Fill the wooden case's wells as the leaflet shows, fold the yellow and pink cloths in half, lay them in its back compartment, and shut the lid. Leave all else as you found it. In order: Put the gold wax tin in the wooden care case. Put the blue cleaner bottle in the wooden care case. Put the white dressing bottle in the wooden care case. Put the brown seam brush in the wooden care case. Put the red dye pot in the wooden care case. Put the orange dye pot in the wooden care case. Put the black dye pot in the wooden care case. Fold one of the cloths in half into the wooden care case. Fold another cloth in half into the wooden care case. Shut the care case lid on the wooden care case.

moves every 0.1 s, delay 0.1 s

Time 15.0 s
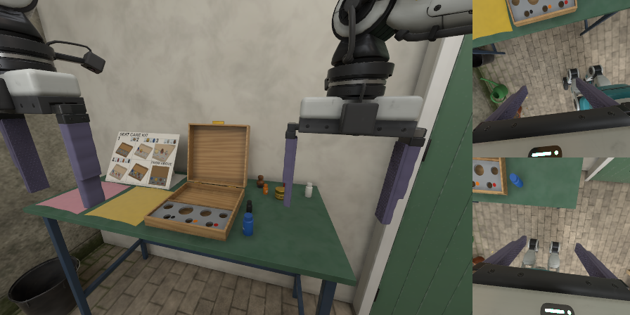C518 R540544310500600500595500468128e579490247 L433537310500600500595500468128e392491250 E519517

hold
R500498500 L500498500
R500493500e500493500 L500494500e500493500
R500487500e500486500 L500487500e500486500
R500482500e500481500 L500481500e500481500
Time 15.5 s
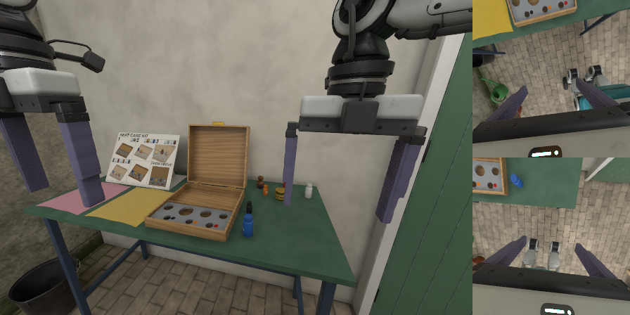C518 R540544310500600500595500468128e579491247 L433537310500600500595500468128e392492250 E519517

R500477500e499480500 L500477500e501479500
R500475500e499479500 L500476500e501479500
R500477500e499480500 L500477500e501479500
R500479500e500480500 L500479500e500480500
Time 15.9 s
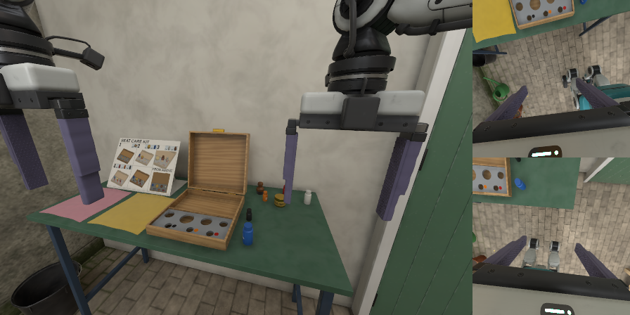C518 R540542310500600500595500468128e578491247 L433536310500600500595500468128e393492250 E519517

R500480500e500480500 L500480500e500480500
R500482500e501480500 L500481500e499480500
R500480500e500479500 L500480500e500480500
R500479500e500480500 L500480500e500480500
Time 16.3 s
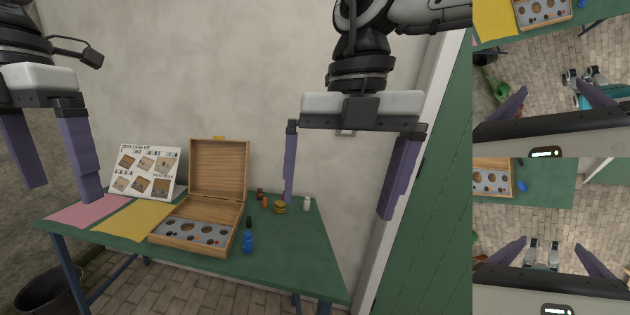C518 R540543310500600500595500468128e578491247 L433536310500600500595500468128e393492250 E519517

R500480500e500480500 L500480500e500480500
R500480500e500480500 L500480500e500480500
R500480500e500480500 L500480500e500480500
R500481500e500480500 L500481500e500480500
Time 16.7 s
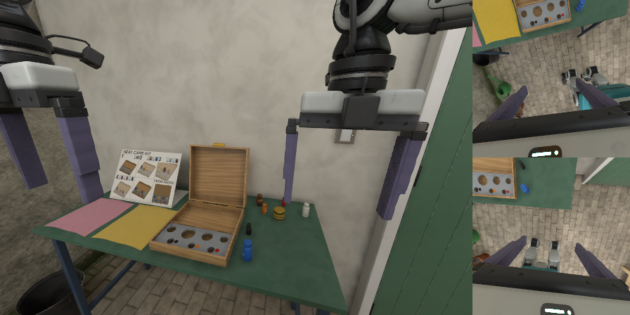C518 R540542310500600500595500468128e578491247 L433535310500600500595500468128e393492250 E519517

R500481500e500480500 L500481500e500480500
R500483500e501480500 L500483500e499481500
R500489500e502483500 L500488500e497484500
R500495500
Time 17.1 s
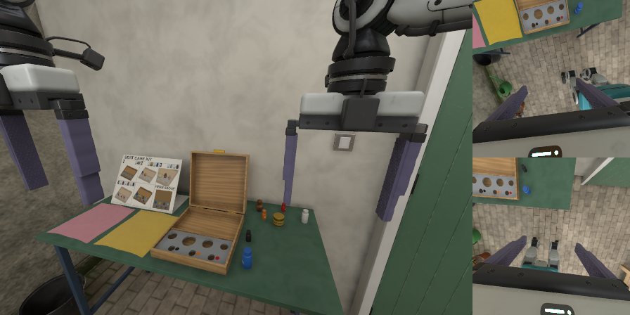C518 R540543310500600500595500468128e578491247 L433536310500600500595500468128e393492250 E519517

R500499500
hold
hold
hold
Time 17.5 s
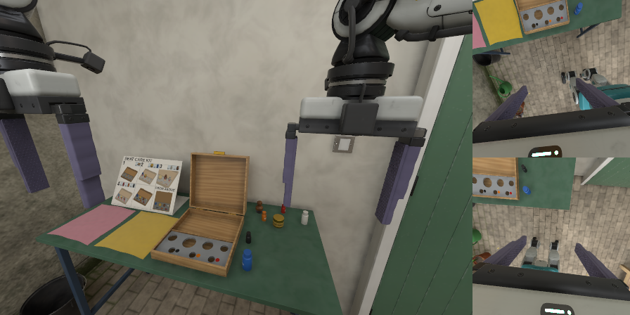C518 R540544310500600500595500468128e579490247 L433537310500600500595500468128e392491250 E519517

E500501
E504516
E511542
E517567
E520577
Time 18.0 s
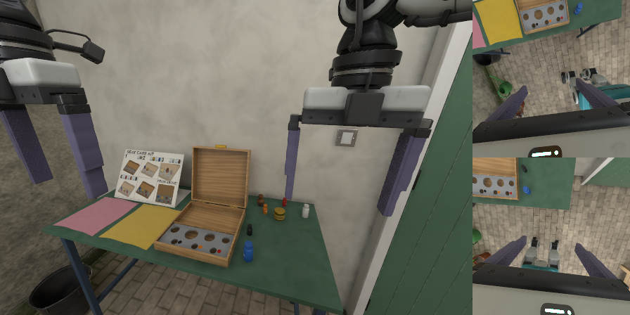C522 R541542309500600500594500467128e579489246 L434536311500600500594500467128e393490252 E520521

E516564
hold
hold
hold
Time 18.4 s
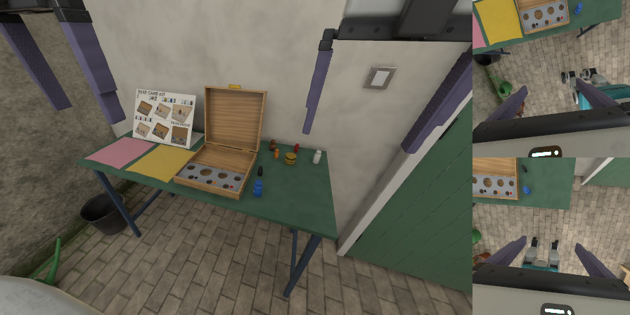C538 R548536307500600500591500460128e580482241 L440529317500600500592500460128e395483261 E524537

hold
hold
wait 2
R514510494500503500500
R529520488500506500500
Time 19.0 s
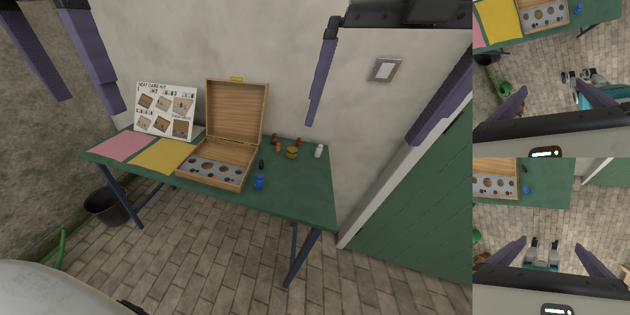C539 R548535307500600500591500459128e580481241 L441528317500600500591500459128e395483261 E524538

R538524485500507500500
R540526484500508500500e531505478
R541527483500508500500e529506477
R541526483500508500500e528509477
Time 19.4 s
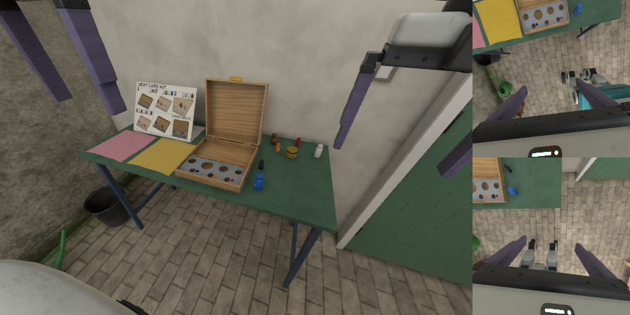C539 R563546301500600501586500450128e593484232 L441528317500600500591500459128e395483261 E524538

R542527483499508500500
R541527483499508500500e532520481
R541527483500509500500e532523481
R541527483500509499500e531527480
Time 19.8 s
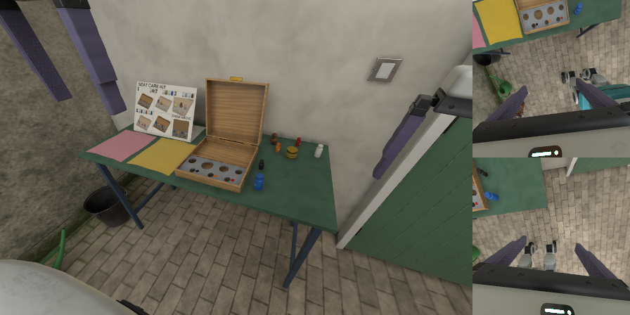C539 R581558293499600500580501439128e607490223 L441528317500600500591500459128e395483261 E524538

R541528483500508499500e527528480
R541528483500508500500e525530480
R541527483499508500500e522529480
R541527483499508500500e519530480
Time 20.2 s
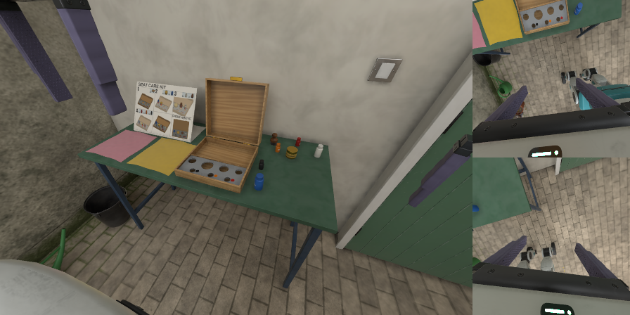C539 R600570286500600501571501429128e620503213 L441529317500600500591500459128e395483261 E524538

R541527483500509499500e516529479
R541527484500509499500
R541527484500508499500e510525481
R541527484500508499500
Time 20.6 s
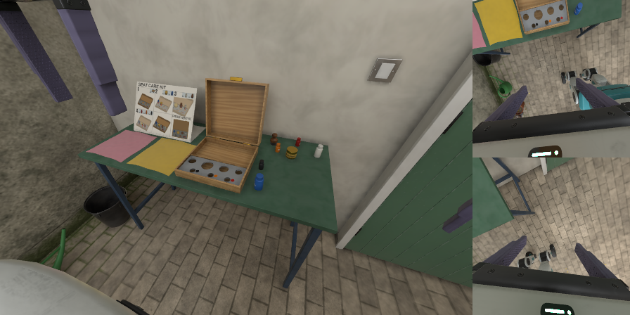C539 R618583278500600500561500421128e627515204 L441529317500600500591500459128e395483261 E524538

R541527483500508500500
R541527483500508500500
R540528483500508499500e504520487
R540527484500508499500
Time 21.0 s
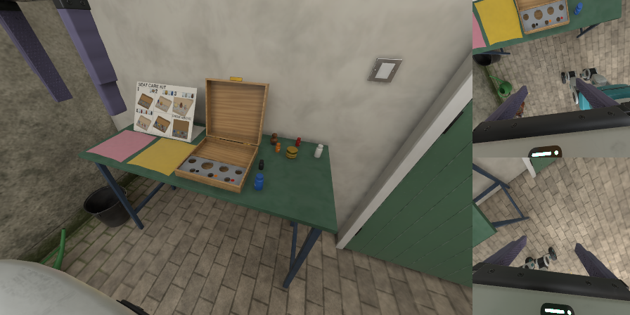C539 R636595271499600500551501414128e630525196 L441529317500600500591500459128e395483261 E524538

R538525485500508499500
R532521487500507499500
R519512492 L500500500
hold
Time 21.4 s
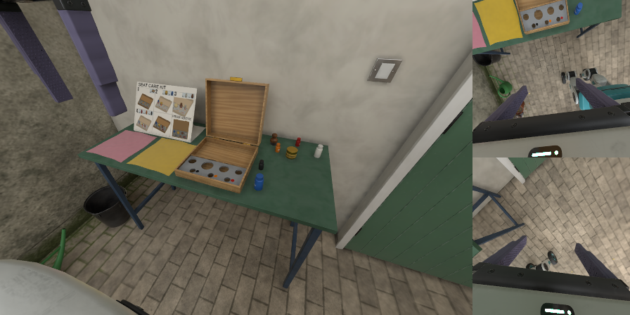C539 R653606264500600500540500408128e631531193 L441529317500600500591500459128e395483261 E524538

hold
hold
hold
hold
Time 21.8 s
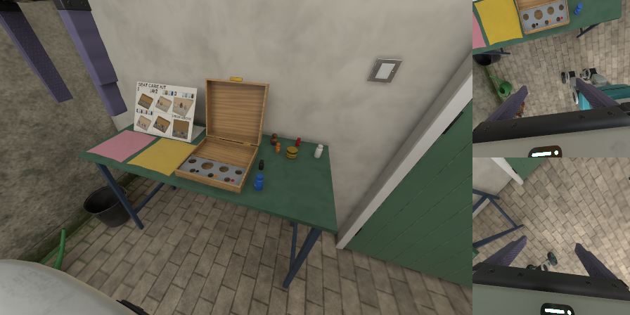C539 R654607263500600500540500408128e631531192 L441529317500600500591500459128e395483261 E524538

B501500503
B505500510
B511500521
R500501502 B516500532
B521501542
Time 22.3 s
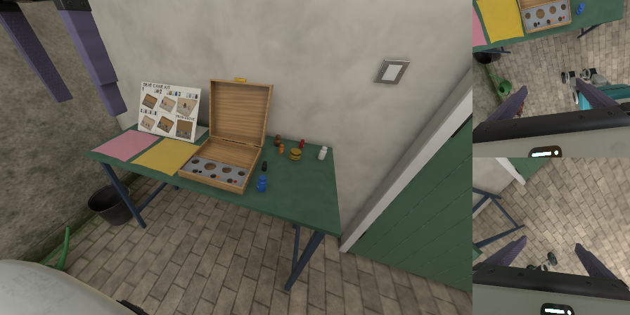C539 R654607264500600500540500408128e631531193 L441529317500600500591500459128e395483262 E524538

R500500501 L499500500 B526502551
R499500501 B530502559
R499500502 L499501501 B533502566
B535502571
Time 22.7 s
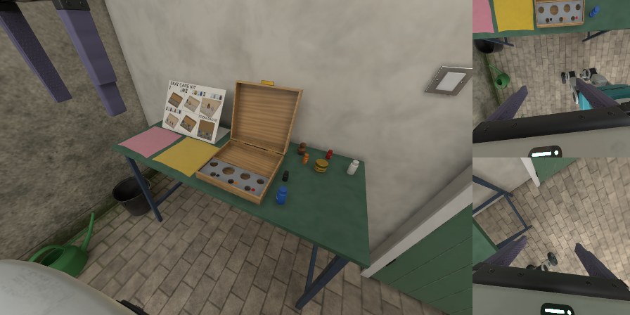C539 R654607264500600500540500408128e631531193 L441529317500600500591500459128e395483261 E524538

B536502574
L499500500 B537503576
B538503577
B538503575
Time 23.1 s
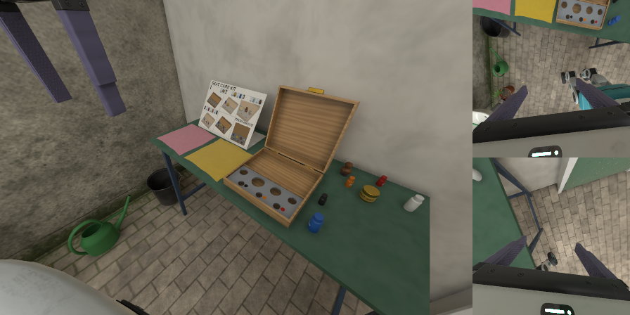C539 R654607264500600500540500408128e631531193 L440529317500600500591500459128e394483261 E524538

B536502572
B533502568
B530502562
B527501555
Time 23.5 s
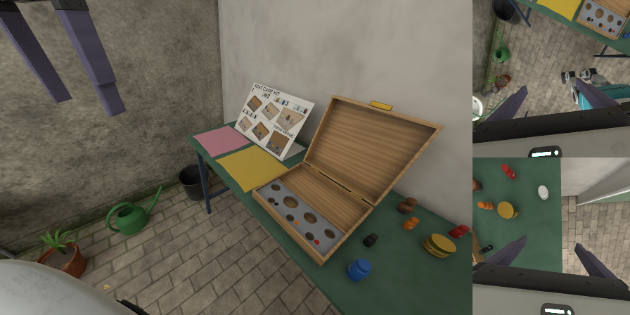C539 R654607264500600500540500408128e631531193 L440529317500600500591500459128e394483261 E524538

L500500500 B523501546
R501500499 B518501536
B513500526
R500499498 L500499499 B508500516
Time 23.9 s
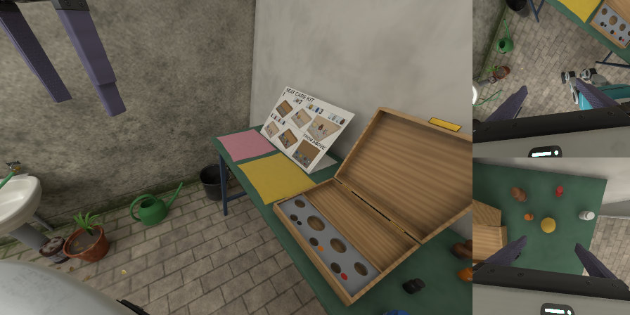C539 R654607264500600500540500408128e631531193 L441529317500600500591500459128e394483261 E524538

L502499499
R500500499
hold
hold
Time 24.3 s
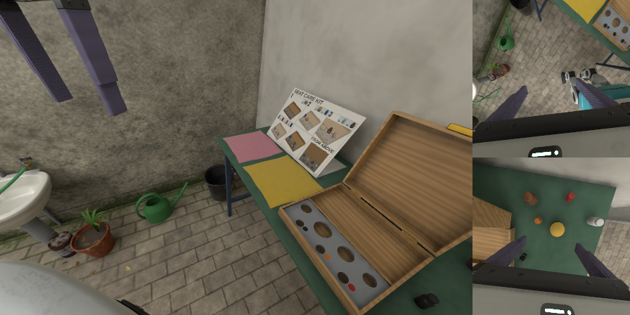C539 R654607264500600500540500408128e631531192 L441529317500600500591500459128e395483261 E524538

hold
E496501
E478504
E448509
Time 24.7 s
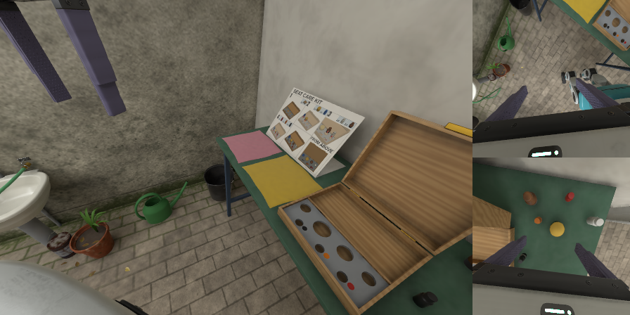C539 R654607265500600500541500409128e631531194 L440529316500600500592500460128e395482260 E523538

E414514
E387518
E375520
E379519
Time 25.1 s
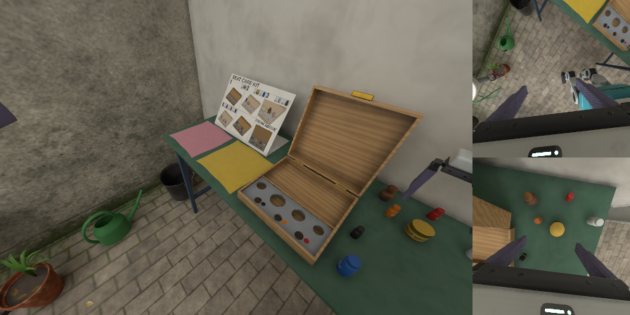C543 R629605319500600500571500430128e635530244 L412527288500600500600500497128e390481219 E502542

E398516
E431511
hold
hold
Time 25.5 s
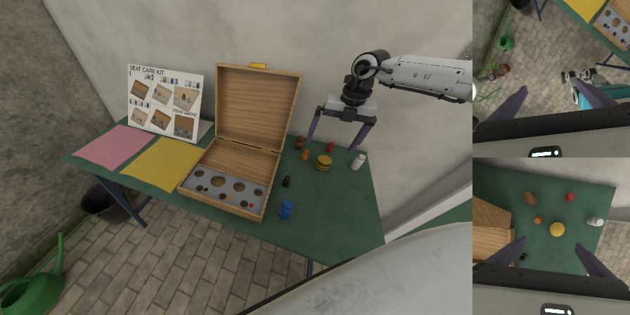C546 R581604364500600500594500465128e616528298 L395526247500600500593500538128e403480175 E478546

hold
hold
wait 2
R501501501500500500460 L499502499
R507508504500500500460 L493515494e488513493
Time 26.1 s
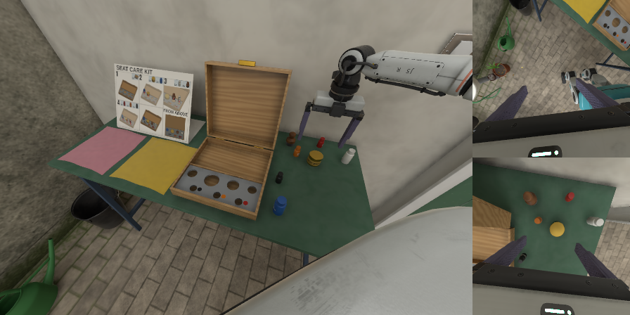C547 R577604366500600500595500468128e614528301 L394526244500600500591500540128e405480173 E476546

R512516508500500500460 L486529488
R514519510500500500460 L480538483
R514518510500500500476 L478542481
R509511506 L478544481
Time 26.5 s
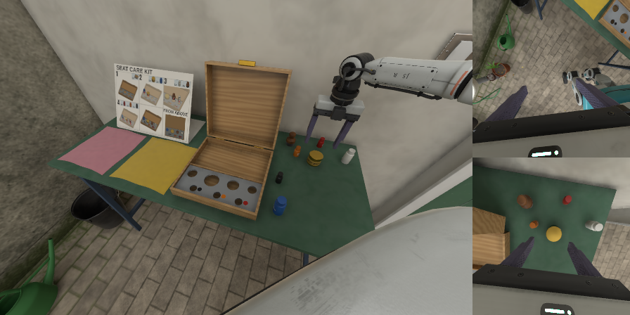C547 R581610369500600500595500468088e613530302 L389537239500600500591500540128e398488167 E476546

R503503502 L478545481
L478545480e492532481
L478545480e500523482
L478544481e505514483
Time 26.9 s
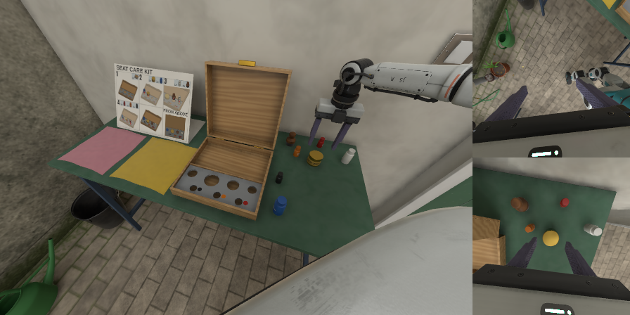C547 R584612371500600500595500468074e613530303 L379557231501600501592499540128e392505158 E476546

L479543484
L487538499
L498532518
L508522535
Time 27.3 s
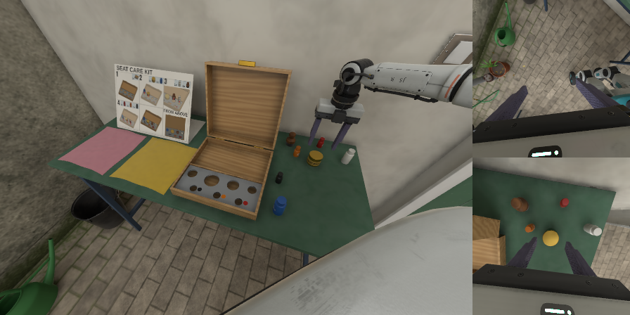C547 R584612371500600500595500468074e613531303 L371576226501600501592499540128e392510154 E476546

L515512544e462547538
L514507538
L510505527
L509504522e484564538
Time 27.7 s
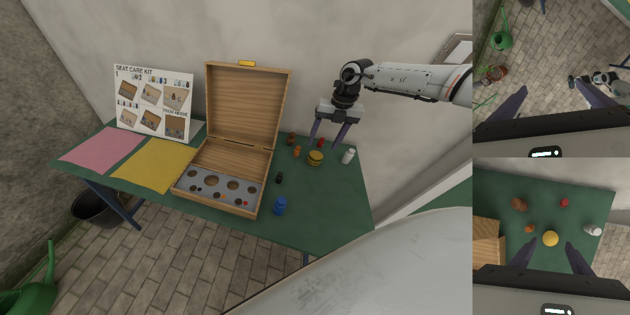C547 R584612371500600500595500468074e613530303 L376583242500600500592500540128e378528168 E476546

L508504522e490547538
L510505528e493525538
L514506536e494514542
L517507543e496508546
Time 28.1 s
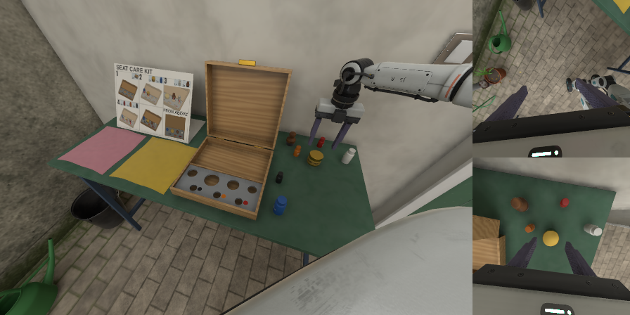C547 R584612371500600500595500468074e613530303 L380584253500600500591500541128e372548185 E476546

L518508547e498504546
L519508549e501499548
L519509550e503494545
L519509550e505488542
